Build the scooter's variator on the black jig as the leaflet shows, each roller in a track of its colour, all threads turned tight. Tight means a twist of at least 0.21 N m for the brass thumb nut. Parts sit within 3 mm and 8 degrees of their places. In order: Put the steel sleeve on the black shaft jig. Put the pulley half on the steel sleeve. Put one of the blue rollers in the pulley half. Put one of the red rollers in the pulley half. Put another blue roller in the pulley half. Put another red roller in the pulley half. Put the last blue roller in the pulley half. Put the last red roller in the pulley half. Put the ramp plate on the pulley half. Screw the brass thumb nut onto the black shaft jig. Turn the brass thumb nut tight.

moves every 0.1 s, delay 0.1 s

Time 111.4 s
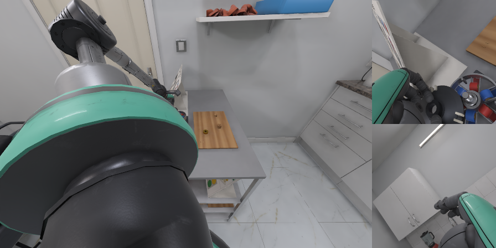C541 R638482227548496588580460454096t515488623i521606624m504606625r487607622l472604602e584579189 L472611415500600500473500404011t517472607i518436607m506455563r490457556l478459551e442507335 E563540

hold
hold
hold
L507499498500500499500
L515499496500499499500
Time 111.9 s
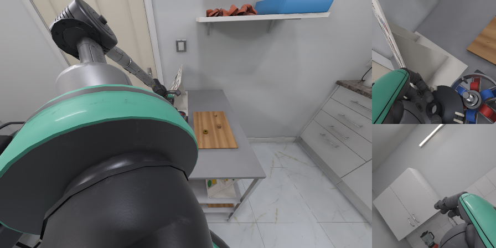C541 R638482227548496588580460454096t515488623i521606624m504606625r487607622l472604602e584579189 L472611416499600500474500403011t517472607i518436607m506455563r490457556l478459551e442507335 E563540

L524499493500498499500
L528499492500497498500
L522503493
L512508496501499499500
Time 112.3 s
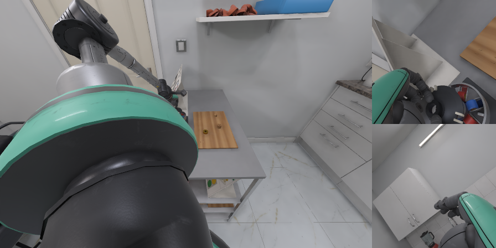C541 R638482227548496588580460454096t515488623i521606624m504606625r487607622l472604602e583579189 L481611413501600500476500403011t517472607i518436607m506455563r490457556l478459551e443507335 E563540

L505512498
L502511499
L500506500
hold
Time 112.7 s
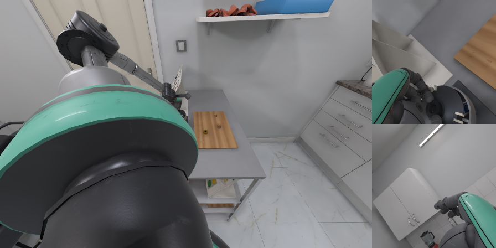C541 R638482227548496588580460454096t515488623i521606624m504606625r487607622l472604602e584579189 L485615412502600501477501403011t517472607i518436607m506455563r490457556l478459551e441512336 E563540

hold
hold
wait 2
L500501500
L500503500
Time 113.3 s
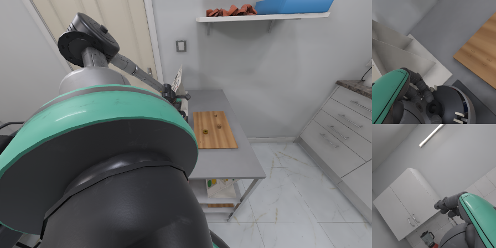C541 R638482227548496588580460454096t515488623i521606624m504606625r487607622l472604602e584579189 L485616412502600501477501403011t517472607i518436607m506455563r490457556l478459551e441512337 E563540

L500505499
L500505500
L500505500
L500505500
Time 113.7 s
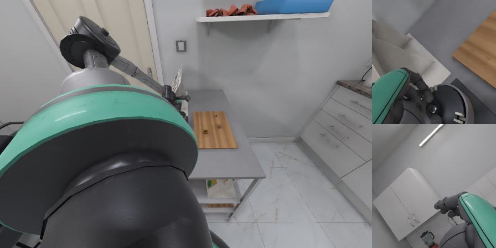C541 R638482227548496588580460454096t515488623i521606624m504606625r487607622l472604602e584579189 L485618412502600501477501403011t517472607i518436607m506455563r490457556l478459551e441514337 E563540

L500503500t499497498i502507496
hold
hold
L500499500
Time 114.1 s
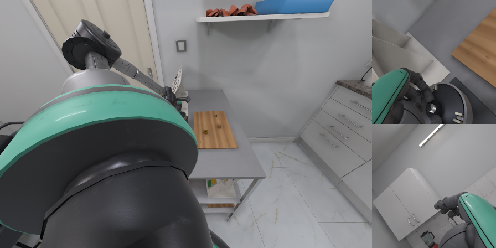C541 R638482227548496588580460454096t515488623i521606624m504606625r487607622l472604602e584579189 L485619412502600501477501403011t517472607i518436607m506455563r490457556l478459551e441515338 E563540

hold
hold
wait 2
L500499500500502500500
L500499500500504500500
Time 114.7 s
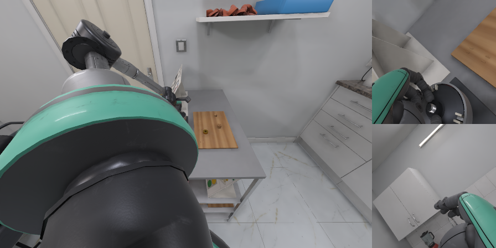C541 R638482227548496588580460454096t515488623i521606624m504606625r487607622l472604602e584579189 L485619412502600501477501403011t517472607i519436607m506455563r490457556l478459551e441515338 E563540

L500499500500506500500
L500499500500507500500
L500500500500506500500
L500500500500505500500
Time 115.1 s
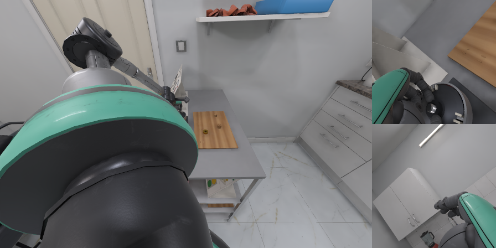C541 R638482227548496588580460454096t515488623i521606624m504606625r487607622l472604602e584579189 L485619412502600500470501405011t517472607i519436607m506455563r490457556l478459551e442514338 E563540

hold
hold
hold
L500499499500498500500
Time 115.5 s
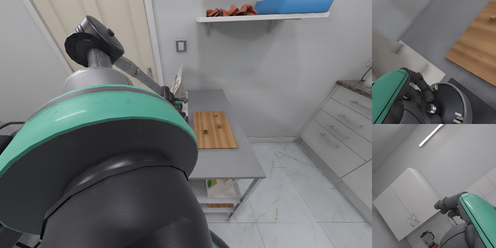C541 R638482227548496588580460454096t515488623i521606624m504606625r487607622l472604602e584579189 L485619412502600500466501406011t517472607i519436607m506455563r490457556l478459551e443513338 E563540

L500499499500495500500
L500499499500493500500
L500499500500494500500
hold
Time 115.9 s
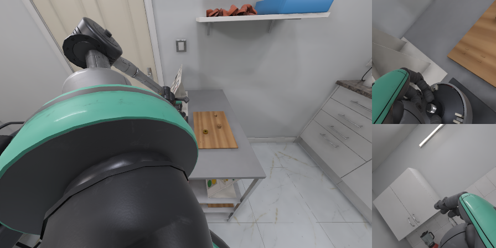C541 R638482227548496588580460454096t515488623i521606624m504606625r487607622l472604602e584579189 L485619412502600501471501404011t516472607i519436607m506455563r490457556l478459551e442514338 E563540

L500499500500499500500
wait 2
L500500500t500498499i500503498
Lt501500500i500501500
L499500499t500501500i500499500
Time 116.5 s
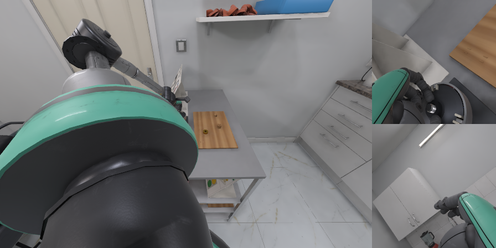C541 R638482227548496588580460454096t515488623i521606624m504606625r487607622l472604602e584579189 L485619412502600500474501403011t516471607i518435607m506455563r490457556l478459551e441515338 E563540

Lt500502500i500498500
L500500500t499503500i500498500
Lt499504501i500497500
Lt500504500i499495500m500501504r500502504l500501502
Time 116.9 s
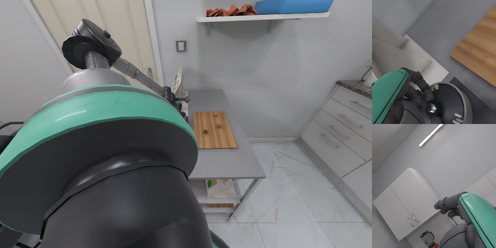C541 R638482227548496588580460454096t515488623i521606624m504606625r487607622l472604602e584579189 L484619412502600501474501403015t516474607i518433607m506455563r490457556l478459551e441515338 E563540

Lt501503500m500500506r500501504l500502505
Lt501502499i499498500m500500506r500502507
Lm500500506
Li499500500m500501505r500500503l501500502
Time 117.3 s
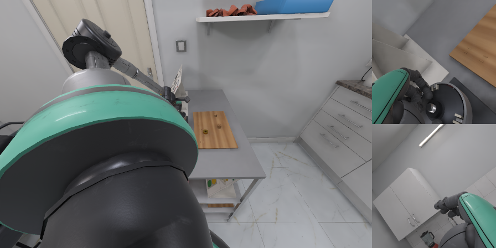C541 R638482227548496588580460454096t515488623i521606624m504606625r487607622l472604602e584579189 L484619412502600500474501403021t516478606i517429607m506455569r490459562l478461556e441515338 E563540

L500499500m500501504r500500502
L500494500r500500502l500500502
L500486500l500500502
L500481499r500500502
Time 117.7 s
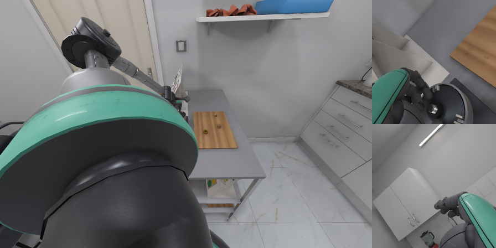C541 R638482227548496588580460454096t515488623i521606624m504606625r487607622l472604602e584579189 L485618412502600501474501403020t516478606i517429607m506457574r490459565l478461558e441514337 E563540

L500480500
L500485500
L500493500
hold
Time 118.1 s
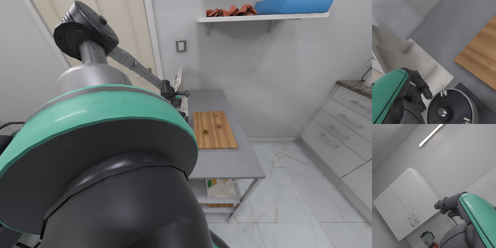C541 R638482227548496588580460454096t515488623i521606624m504606625r487607622l472604602e584579189 L484611412502600501474501403020t516478606i517429607m506457574r490459566l478461559e443508336 E563540

hold
hold
Lt500500501i499499502
Lt501505509i498492511
Lt503517517i498479517
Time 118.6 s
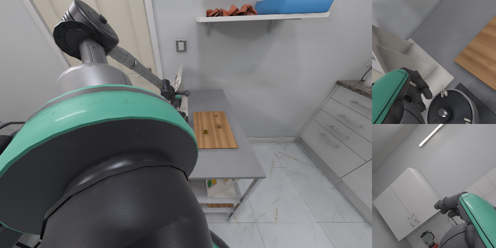C541 R638482227548496588580460454096t515488623i521606624m504606625r487607622l472604602e584579189 L485611412502600501474501403021t517478607i516428609m506457574r490459566l478461559e443507335 E563540

Lt500528515i499473513
Lt500528507i501479505
Lt497517501i501489500
Li501495499
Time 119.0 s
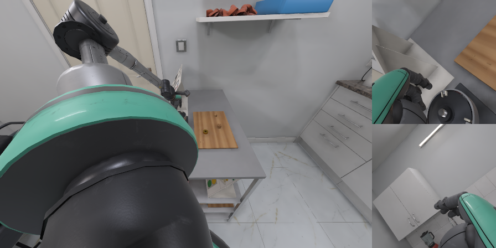C541 R638482227548496588580460454096t515488623i521606624m504606625r487607622l472604602e584579189 L485611412502600501474501403066t518508624i515398625m506457574r490459566l478461559e443507335 E563540

Lt498502499
Lt499501500
hold
hold
L503494498500499500500t500490501i499504501
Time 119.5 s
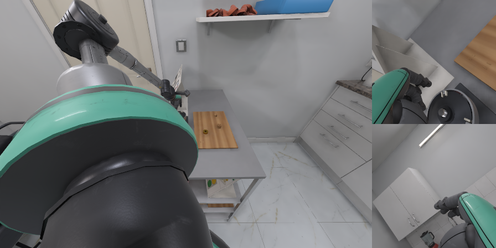C541 R638482227548496588580460454096t515488623i521606624m504606625r487607622l472604602e584579189 L485611412502600501474501403072t515512623i516395624m506457574r490459566l478461559e443507335 E563540

L508490495500497500500t500484501i499510501
L520495489500494500500t500485501i500511501
L532503483499491501500t500487500i500513500
L540507479500489501500t500487500i500513500
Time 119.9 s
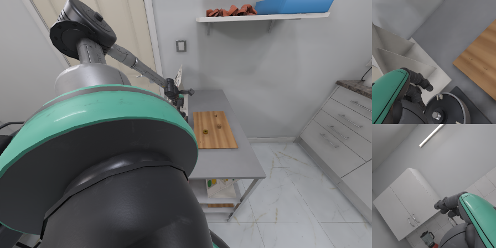C541 R638482227548496588580460454096t515488623i521606624m504606625r487607622l472604602e584579189 L490609409502600500480501402050t515497624i515406625m506457574r490459566l478461559e442507335 E563540

L543508478500488500500t500486500i500513500
L544508478500487500500t500494500i500513500
L544509477500487501500t500497500i500505500
L543511477500487501500t500498500i500505500
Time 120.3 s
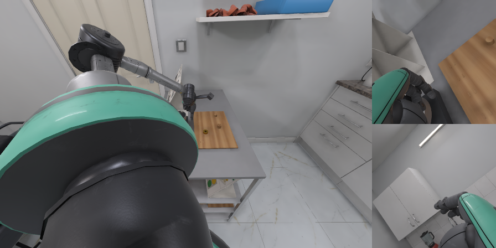C541 R638482227548496588580460454096t515488623i521606624m504606625r487607622l472604602e584579189 L508612400501600500498500400029t515484624i515423625m506457574r490459566l478461559e443517339 E563540

L541515477500487500500
L535521481500487500500t500501500i500501500
L527525485500487501500t500495499i500506499m500500499r500500499
L516524491500490501500t500499500i500501500m500500501r500501500
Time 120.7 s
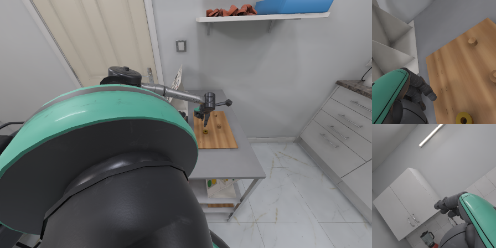C541 R638482227548496588580460454096t515488623i521606624m504606625r487607622l472604602e584579189 L524619391501600500517500401027t515483624i515425625m506457574r490459566l478461559e449540345 E563540

L506518496500494500500t500497500i500503500m499500500
L500510499t500501501i500498501m500500501
hold
hold
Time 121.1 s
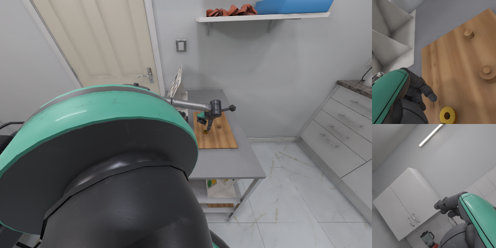C541 R638482227548496588580460454096t515488623i521606624m504606625r487607622l472604602e584579189 L527626390500600500525500403024t515481625i515427626m506457574r490460566l478461559e453554345 E563540

hold
L501510499
L501519499
L500523499
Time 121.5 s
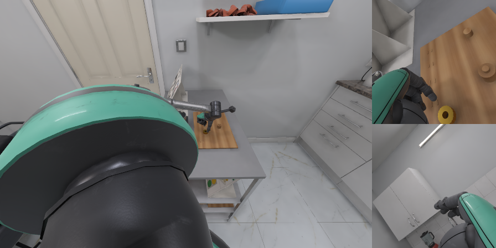C541 R638482227548496588580460454096t515488623i521606624m504606625r487607622l472604602e584579189 L527629389500600500525500403025t515481625i515426626m506457574r490460566l478461559e453554345 E563540

L500519499
L500512499
hold
hold
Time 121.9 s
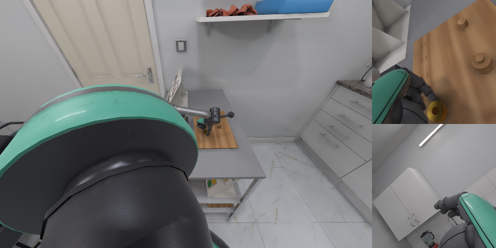C541 R638482227548496588580460454096t515488623i521606624m504606625r487607622l472604602e584579189 L527635389500600500525500403025t515481625i515426626m506457574r490460566l478461559e455559344 E563540

hold
Lt500493500i500507500
hold
Lt500493499i500507499
Lt500494499i500501499
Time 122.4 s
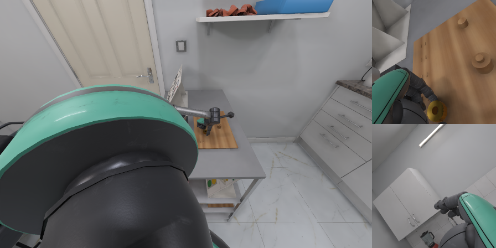C541 R638482227548496588580460454096t515488623i521606624m504606625r487607622l472604602e584579189 L527635389500600500525500403018t515476625i515430626m507457574r490460566l478461559e455559344 E563540

Lt500496499i500506499m500500499
Lt501492498i501510498m500500497r500499498l501500499
Lt501489497i502515496r500500497l501500497
Lt501488497i502513497m500500497r500500497
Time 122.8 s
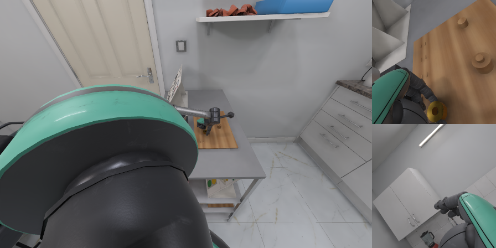C541 R638482227548496588580460454096t515488623i521606624m504606625r487607622l472604602e584579189 L527635389500600500525500403015t515475624i515432626m507457573r490460566l479461559e455559344 E563540

L500494500m500500497r500500497l501500497
L500486500m500500497r500500497
L500473501m500500497r500500497l500500498
L499459502500499500500
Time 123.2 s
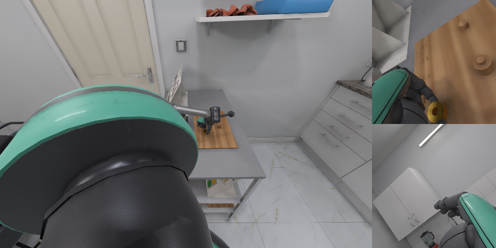C541 R638482227548496588580460454096t515488623i521606624m504606625r487607622l472604602e584579189 L527633389500600500525500403015t515474624i515433626m507456569r490460562l479461555e454558344 E563540

L494453508500498500500m500500497r500500497l500500498
L486454517499495501500
L479461527499492501500m500500497r500499498l500499498
L473470534500490500500
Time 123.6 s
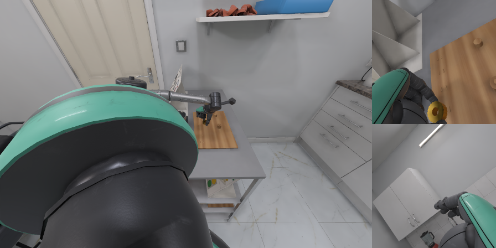C541 R638482227548496588580460454096t515488623i521606624m504606625r487607622l472604602e584579189 L524615393500600500528500404015t515474624i515433626m507456566r491460559l479460553e451547345 E563540

L465480535500489500500
L457487531500488500500m500499498r499499499l500499499
L452492521500487500500
L448496511500487500500
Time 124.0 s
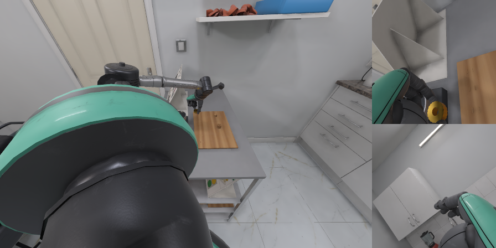C541 R638482227548496588580460455096t515488623i521606624m504606625r487607622l472604602e583579189 L510606406500600499543499410015t515474624i515433626m507456564r490459558l478459552e448536345 E563540

L447500503501488501500m500499500r500499499e489465490
L450504497501489501500
L458505494500491500500
L469504495499493500500
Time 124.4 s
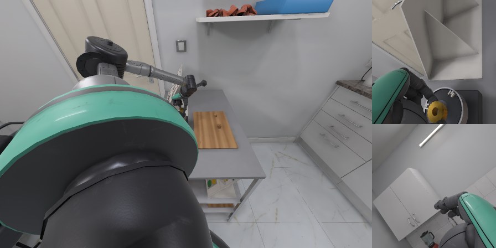C541 R638482227548496588580460454096t515488623i521606624m504606625r487607622l472604602e584580189 L489606409500600500558500419015t515474624i515433626m507455563r490458556l478459551e443521341 E563540

L482502497r500499499
L493501498500499501500
hold
hold
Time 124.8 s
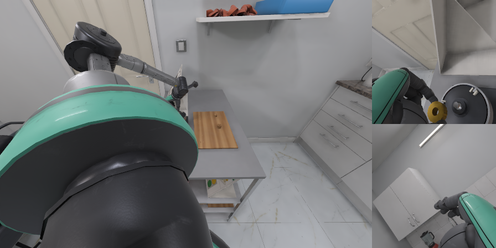C541 R638482227548496588580460454096t515488623i521606624m504606625r487607622l472604602e584580189 L480608407500600500563500423015t515474624i515433626m507455563r490458556l478459551e442516338 E563540

hold
L507500506500500501500
L513501511500500502500
L514503511499499502500
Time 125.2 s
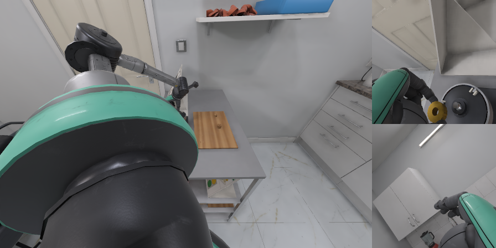C541 R638482227548496588580460454096t515488623i521606624m504606625r487607622l472604602e584580189 L481608408499600500563500423015t515474624i515433626m507455563r490457556l478459551e442517339 E563540

L511505509499500502500
L507507505500500501500
L502506502
L500503500
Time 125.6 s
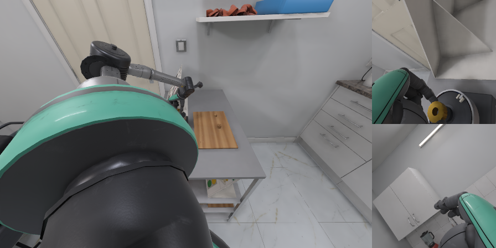C541 R638482227548496588580460454096t515488623i521606624m504606625r487607622l472604602e583580189 L485610412497600499564501423015t515474624i515433626m507455563r490457556l478459551e444525342 E563540

Lt502489498
hold
hold
L501502499
L500503499500501500500
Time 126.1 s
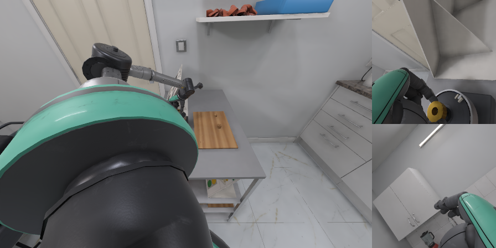C541 R638482227548496588580460454096t515488623i521606624m504606625r487607622l472604602e584580189 L485611412497600499564501423015t515473624i515433626m507455563r490457556l478459551e445526342 E563540

L500503500500508500500
L500502499500516500500
L501502499500525500500
L501502500499533500500
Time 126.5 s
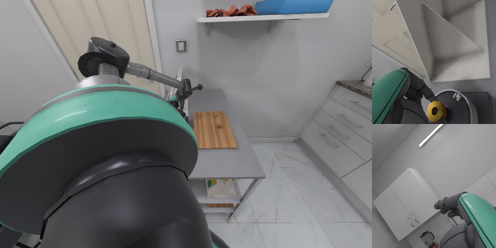C541 R638482227548496588580460454096t515488623i521606624m504606625r487607622l472604602e584580189 L485611412497600500551502414015t516473624i515432626m507455563r490457556l478459551e444523342 E563540

L500502499499538500500
L500502499500537499500
L500499500500524499500
L500496500
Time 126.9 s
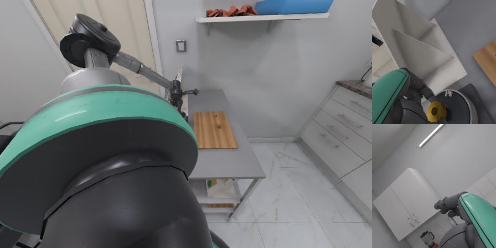C541 R638482227548496588580460454096t515488623i521606624m504606625r487607622l472604602e584580189 L486611412497600502503502400015t516473624i515433626m507455563r490457556l478459551e442513338 E563540

L501496500500502500500
hold
hold
hold
L499500493t500495499i501507499
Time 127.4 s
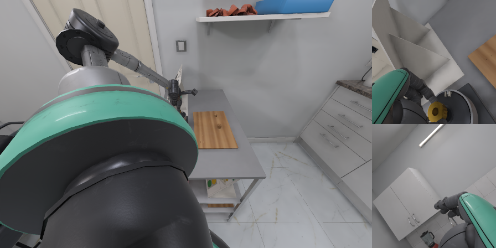C541 R638482227548496588580460454096t515488623i521606624m504606625r487607622l472604602e584580189 L486610412497600501499501400015t516474625i515433626m507455563r490457556l478459551e442511336 E563540

L499502487t500501500i500501500
L503502486i500501499
L508502488t500505500i501503499
L510502489t500504500i501506499
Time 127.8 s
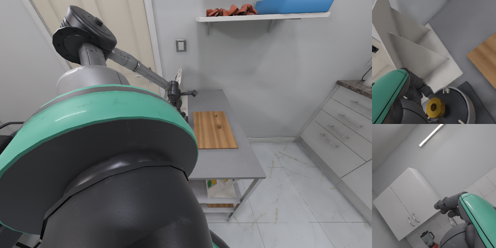C541 R638482227548496588580460455096t515488623i521606624m504606625r487607622l472604602e584580188 L486611409497600502499502400019t516473624i514423627m507455563r490457556l478459551e441509335 E563540

L508502488t500504500i501507499
L504501487t500504500i501507499m500501504r500500503l500500502
L500501486t499503500i501508498m500502507r500501504l500501503
L495501486i500509498m500502507r500502507l501502506
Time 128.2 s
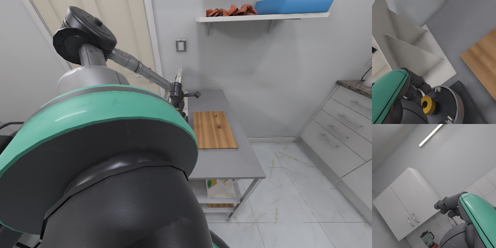C541 R638482227548496588580460454096t515488623i521606624m504606625r487607622l472604602e583580189 L489611405497600502499502400025t516478624i515421626m507455564r490457556l478459551e441509335 E563540

L491501488i500508499m499500506
L487501492m499500504r500500504l500500503
L485501496i499502500m500500503r500500502l500500502
L485501500m500500502r500500502l500500502
